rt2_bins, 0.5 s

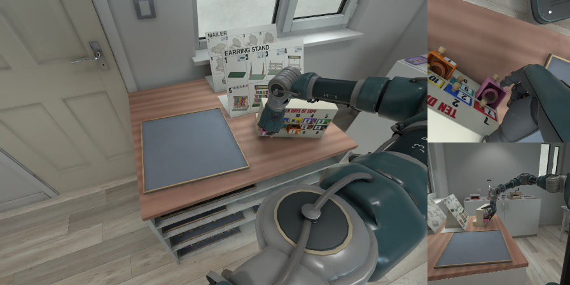R 292 -628 941, 47 -61 -63, -39 50 -77, 70, tips 15 -13 123, 15 100 125, 6 43 74, -10 40 66, -21 39 59. Base. Head -50 48. Camera 100 -65 1423, 43 -51 -74, -77 -64 0

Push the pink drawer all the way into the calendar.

0 129 127 123 114 118 128 100 129 134 128 128 128 128 128 128 128 128 128 128 128 128 128 128 128 128 128 128
